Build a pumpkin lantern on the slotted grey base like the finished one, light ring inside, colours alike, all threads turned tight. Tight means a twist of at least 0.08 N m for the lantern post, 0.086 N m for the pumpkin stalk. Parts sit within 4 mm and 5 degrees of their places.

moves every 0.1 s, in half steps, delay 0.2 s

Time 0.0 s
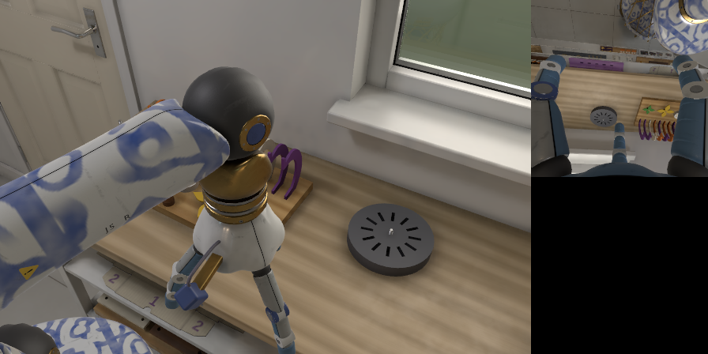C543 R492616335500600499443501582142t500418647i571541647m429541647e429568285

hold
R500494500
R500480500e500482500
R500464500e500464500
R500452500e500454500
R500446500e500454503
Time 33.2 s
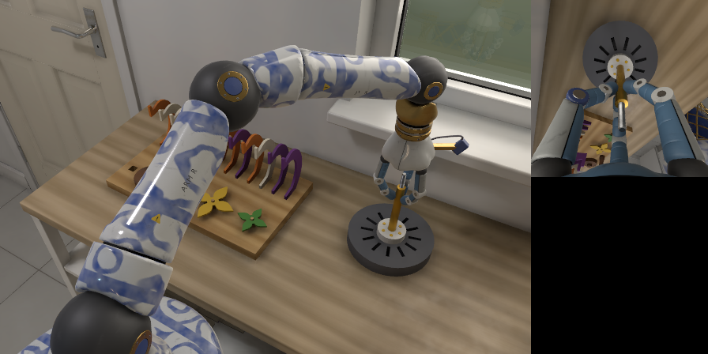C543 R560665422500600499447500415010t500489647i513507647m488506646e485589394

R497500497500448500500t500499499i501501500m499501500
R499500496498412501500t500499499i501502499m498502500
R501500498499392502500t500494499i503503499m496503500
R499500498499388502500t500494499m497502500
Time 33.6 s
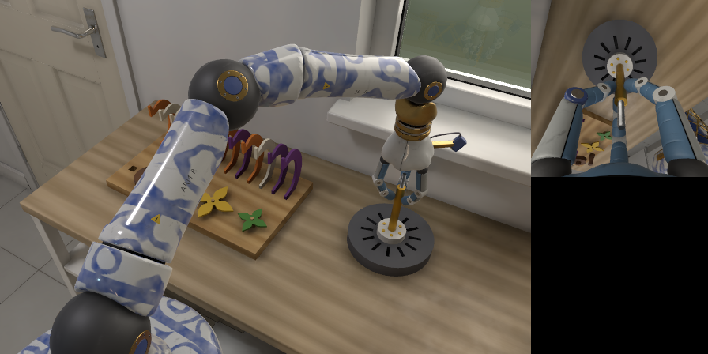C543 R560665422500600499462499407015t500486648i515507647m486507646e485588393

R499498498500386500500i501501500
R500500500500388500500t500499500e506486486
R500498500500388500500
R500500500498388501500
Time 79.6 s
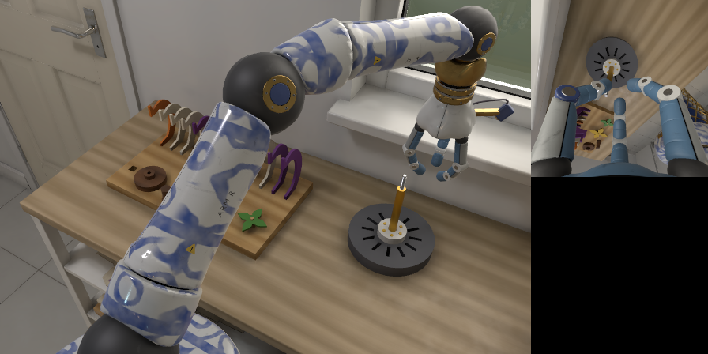C543 R571641414500600500449500414025t500480646i518510646m482511647e500576374

hold
hold
hold
hold
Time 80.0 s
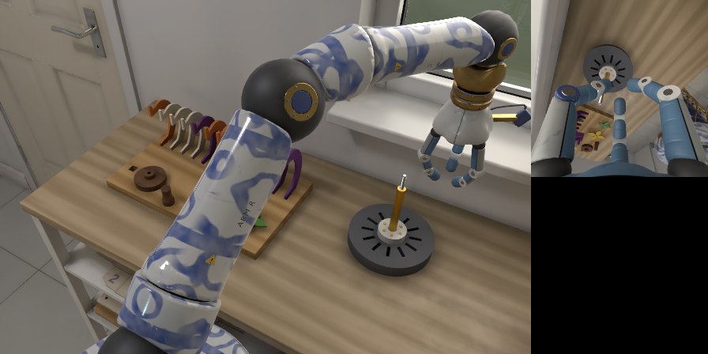C543 R575641412500600500449500414025t500480646i518510646m482511647e504576372

hold
R491502505500482500500
R482504511500464500500
R471504521500442500500
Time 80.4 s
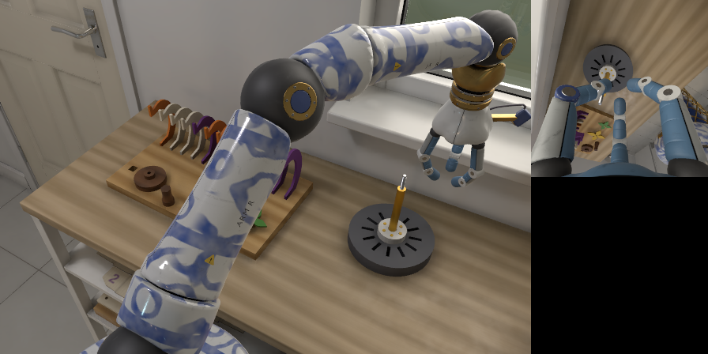C543 R575641412500600500449500414025t500480646i518510646m482511647e504576372

R462506528498424501500
R458508529498414499500
R456510529499410498500
R456508529500410500500
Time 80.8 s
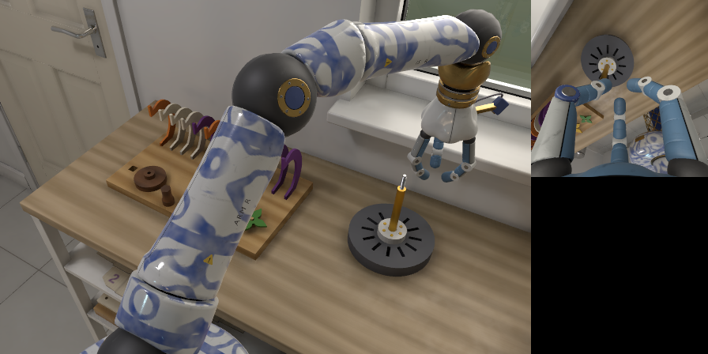C543 R569642415500600500485500401025t500480646i518510646m482511647e501574372

R456508529498410501500
R456508529498410501500
R456508529500410500500
R456508529500410500500
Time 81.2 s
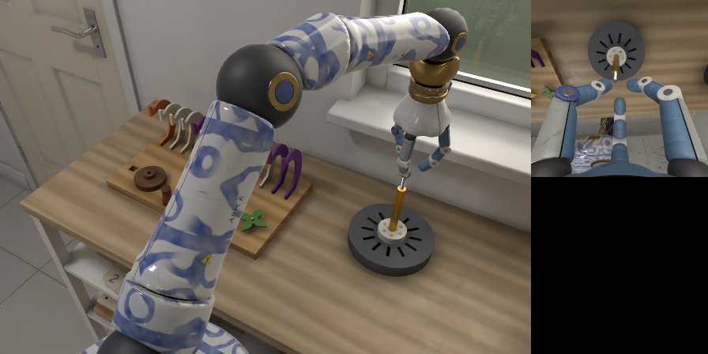C543 R560644421500600500548500412025t500480646i518510646m482511647e497571371

R456510529498410501500
R454510530498410501500
R456508529500410500500
R456508529500408500500
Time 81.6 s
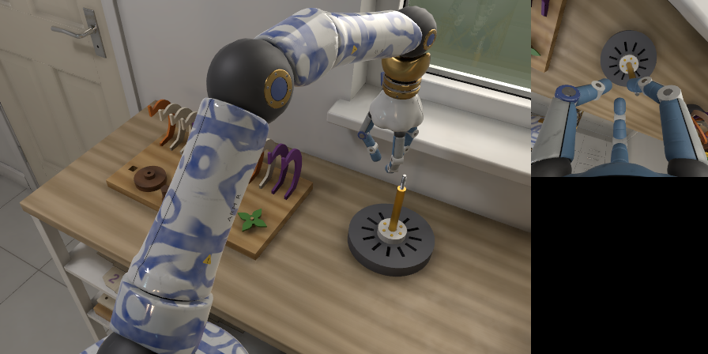C543 R551646427500600500591500459025t500480646i518510646m482511647e495569370

R456508529500408500500
R456508529498412501500
R456508529499410498500
R456510529499410498500
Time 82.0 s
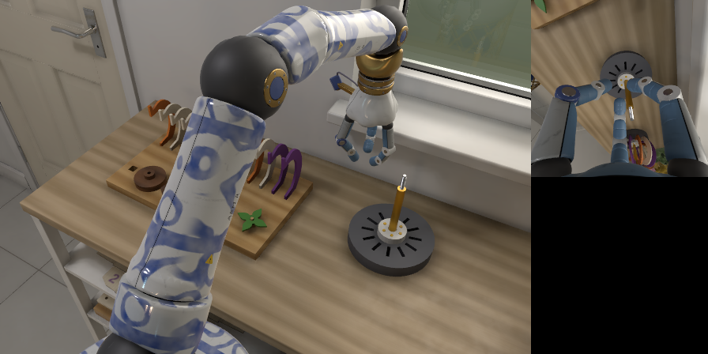C543 R542648433500600500597500523025t500480646i518510646m482511647e493568370

R456508529500410500500
R454510530498410501500
R454510530498408501500
R454510530498408501500
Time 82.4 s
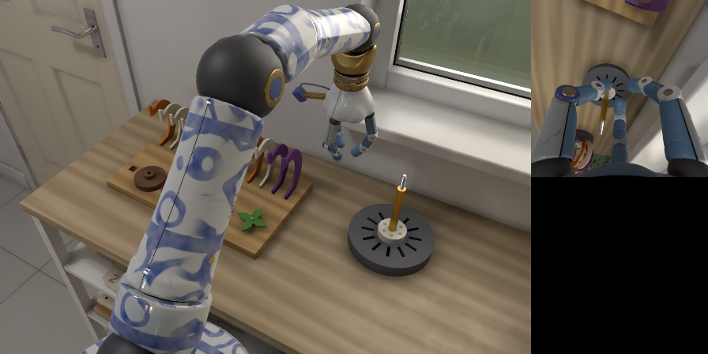C543 R534650439501600500570500572025t500480646i518510646m482511647e492568371

R456508529500410500500
R456508529500412500500
R456508529500412500500
R456510529500410500500
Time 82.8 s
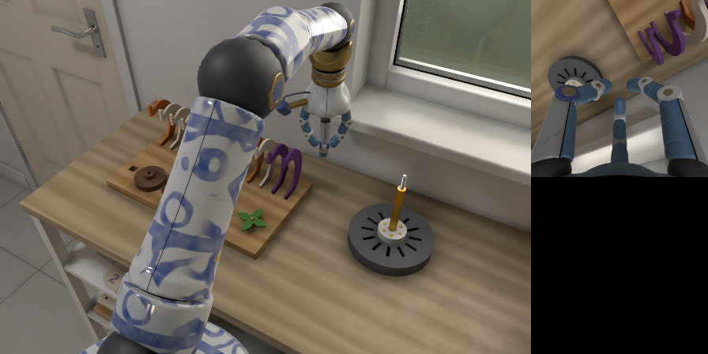C543 R523652446500600500503500600025t500480646i518510646m482511647e492570373

R456510529499410498500
R460508526499418498500
R465508523500430500500
R477516515500452500500
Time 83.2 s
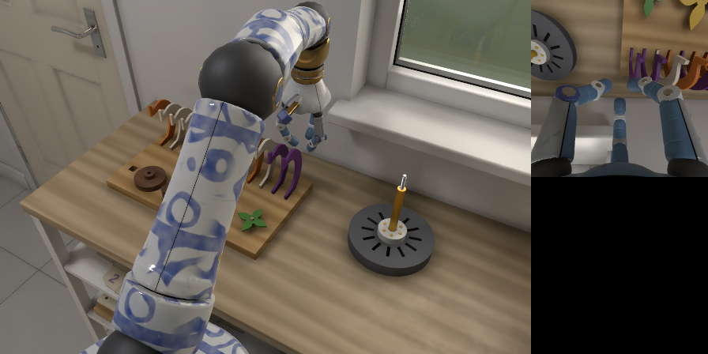C543 R514654452500600500442500582025t500480646i518510646m482511647e492572375

R486522508500472500500
R493518504500486500500
R498508501
hold
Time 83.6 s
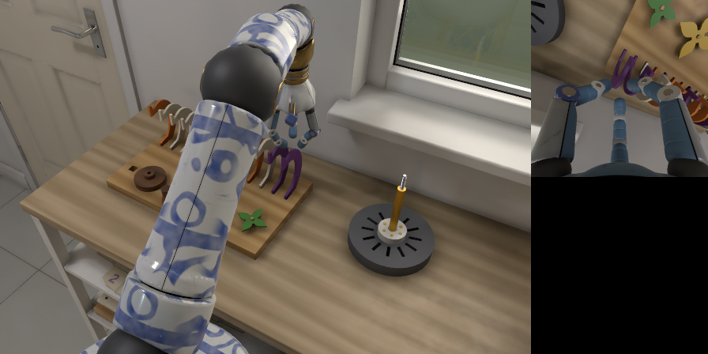C543 R509657455500600500416500555025t500480646i518510646m482511647e492575377

hold
R499506504500500500500
R498512509
R498510509
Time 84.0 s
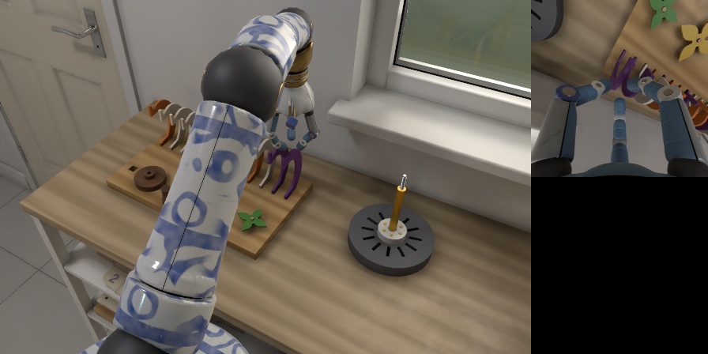C543 R509658455500600500415500553025t500480646i518510646m482511647e492575378

hold
hold
hold
R502510499t500505500i496498500m505497500
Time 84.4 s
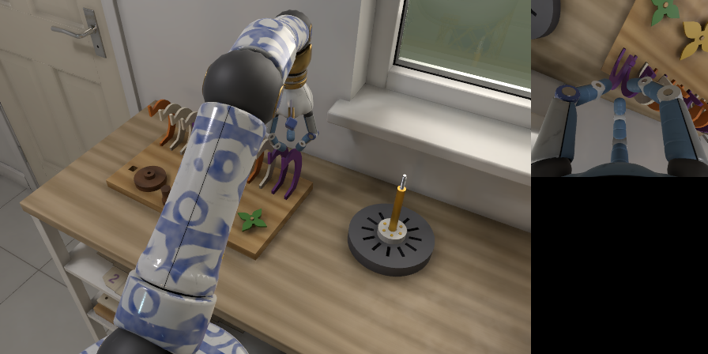C543 R508660456500600500415500553025t500480646i518510646m482511647e492577379

R502520499
R502526499t500505500
R499524498t500505500i496498500m505497499
R499516498t500505500i496498500m505497499
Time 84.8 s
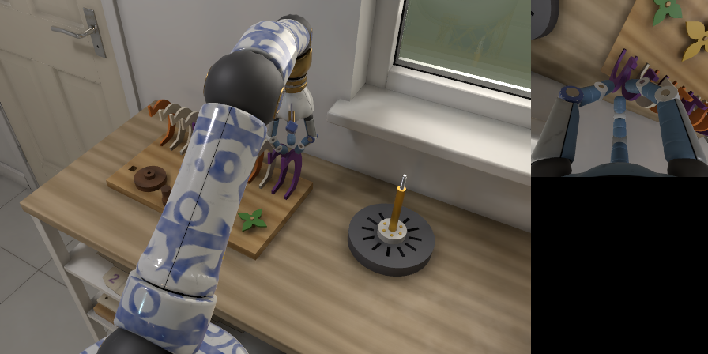C543 R509662457500600500415500553017t500484646i515508646m486508647e493577379

Rt500505500i496498500m504497500
R500500500t500499500i496498500m499500500
R500496500i496497500
R500478500i495497500
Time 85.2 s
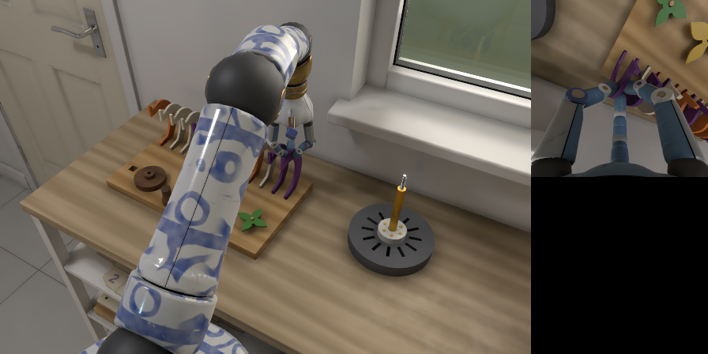C543 R509665456500600500415500553009t500488647i511507647m490507647e493578380

R502460499t500502499i499499499m501499499
R513458494500506500500t500510495i491494493m511493494
R532470487500516500500t500518491i482489486m520488487
R556480478500530500500t500522487i477485481m524485482
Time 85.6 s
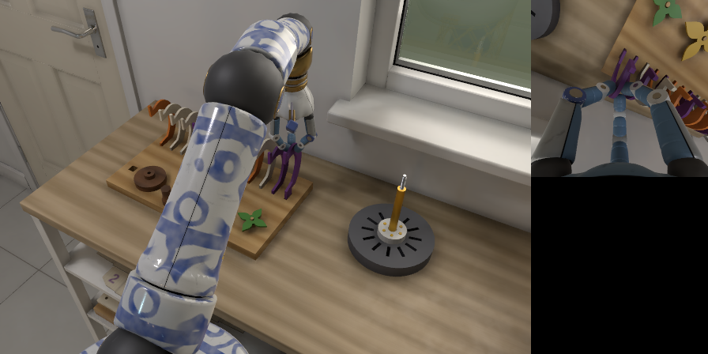C543 R509660456500600500415500553008t500486647i508505647m489507646e493577379

R580488469498542501500i479486484m520487485
R601494461498552501500t500520488i479486483m520486484
R616496454500560500500
R625492449500566500500
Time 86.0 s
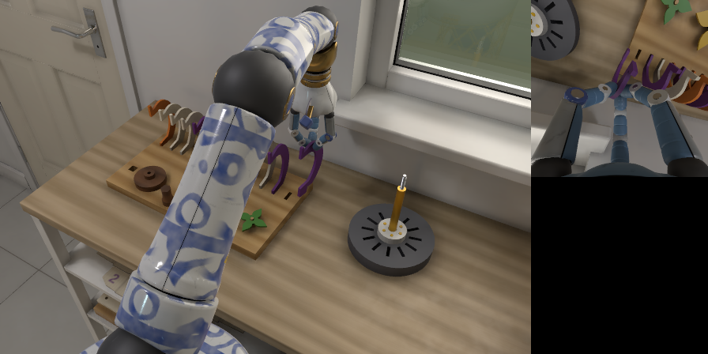C543 R519656452500600500427500568001t500489646i505505644m494505644e496576376

R624492448500566500500
R625492449500566500500
R621492451500564500500
R616494454500562500500
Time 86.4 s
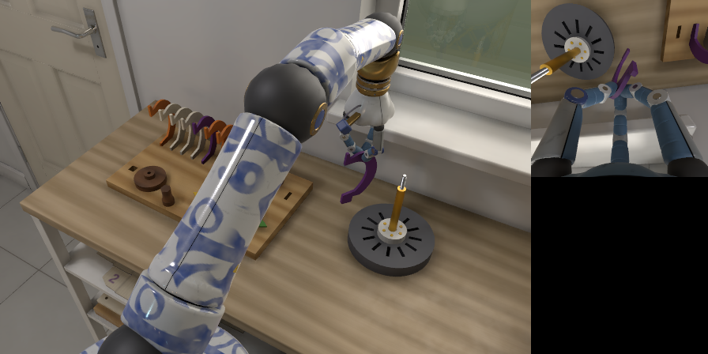C543 R547655441499600499470501595001t500489646i505505644m494505644e505578373

R606496457500556500500
R586496459500546500500
R567496458500538500500
R538498450500526500500
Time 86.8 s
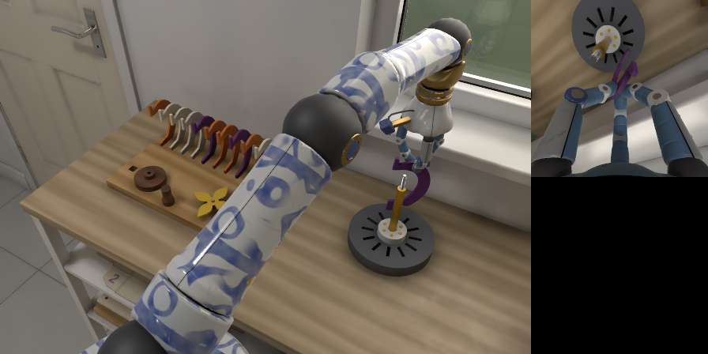C543 R570654432498600499512501599001t500489646i505505644m494505644e516588372

R513502444500514500500
R497510453
R494522471
R495520489
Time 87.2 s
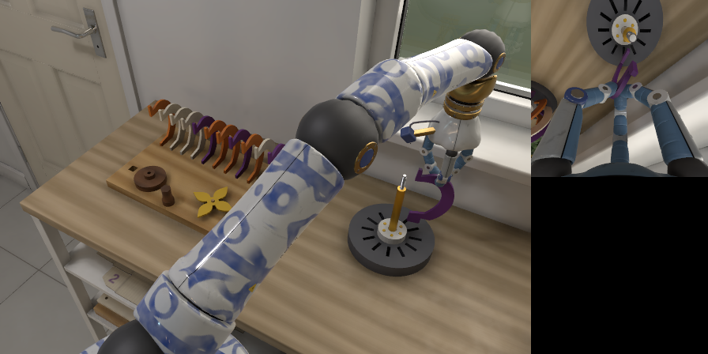C543 R577654422498600500528501596001t500489646i505505644m494505644e520587367

hold
hold
hold
hold
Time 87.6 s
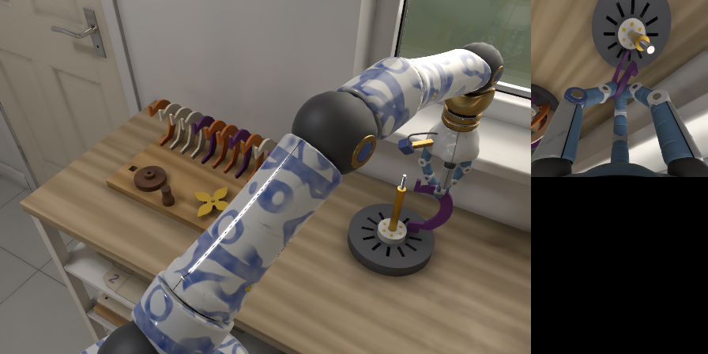C543 R576657419498600500528501596001t500489646i505505644m494505644e518582365

R499500496493502496500
R498502492487504491500
R498502494490504493500
hold
hold
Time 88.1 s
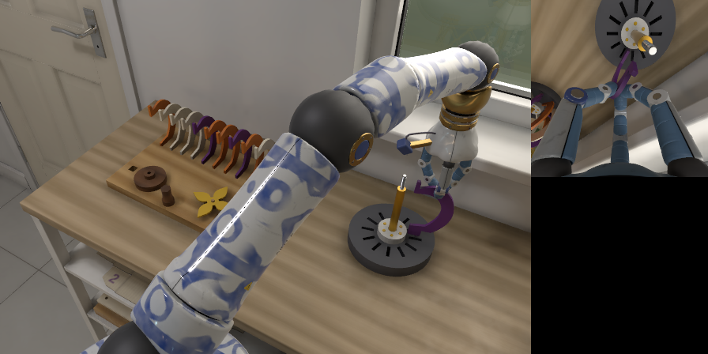C543 R576657418501600495530505595001t500489646i505505644m494505644e517583366

hold
hold
R500502500
R500506500
R500510500
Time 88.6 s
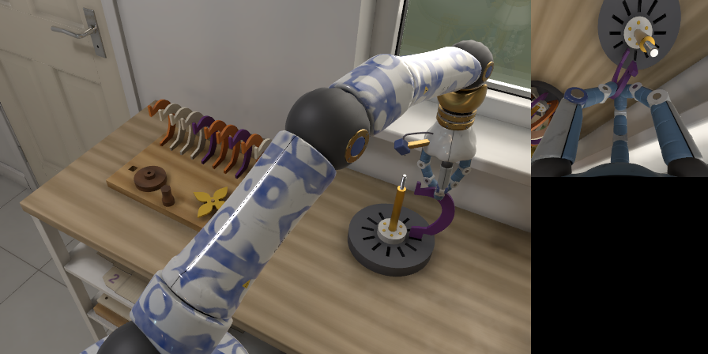C543 R576657418502600493530506595001t500489646i505505644m494505644e517583367

R500510500
R502510499
R500510500
R499510498
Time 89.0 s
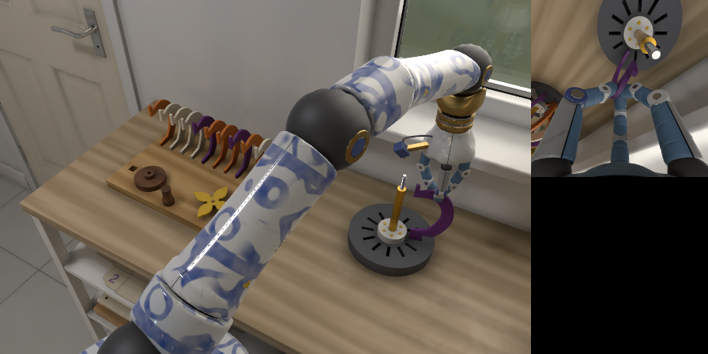C543 R576659418502600493530506595001t500489646i505505644m494505644e517583367

R498510499
R500510500
R498512501499500498500
R498510501
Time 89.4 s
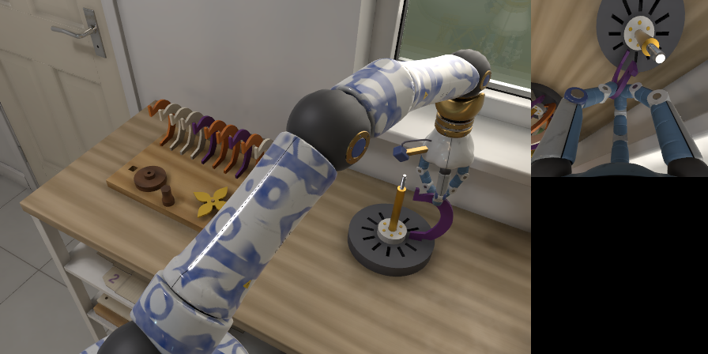C543 R576661418502600493530506595001t500489646i505505644m494505644e517583367

hold
hold
hold
Rt500511494i488492492m512492492
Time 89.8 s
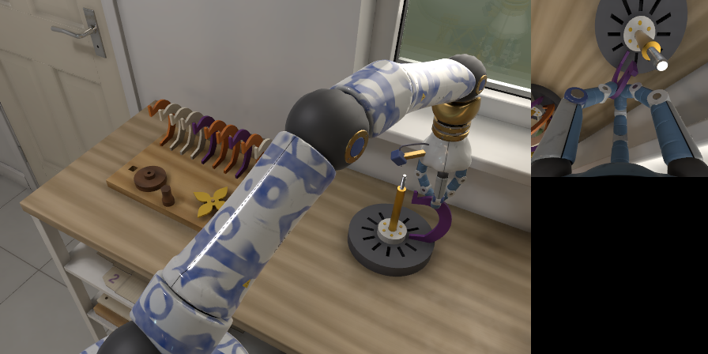C543 R576663418503600493530506595001t500489646i505505644m494505644e517583367

Rt500501499i499499499m501499499
Rt500499500i501500500m499500500
Rt500499500i501501500m499501500
Rt500499500i501501500m499501500
Rt500498500i502501500m498501500
R500494500t500493500i508503501m493503501
R500488500t500493500i509503501m492503501
R499470498t500496500i508503501m493503501
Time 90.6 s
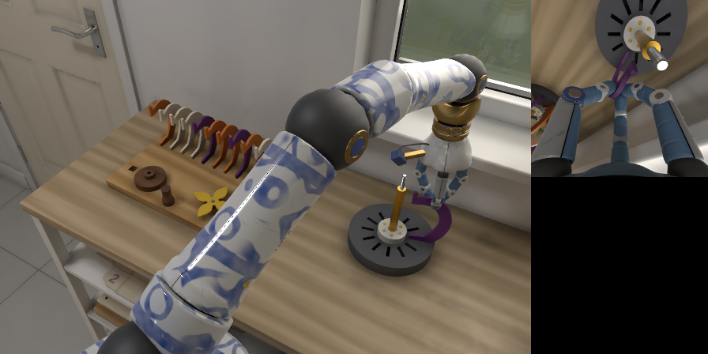C543 R576663418503600493530506595008t500485646i508507645m492507645e517583367

R498452501500498500500m495502501
R486428508502492499500m497501501
R466416518501484502500
R439430534501470502500
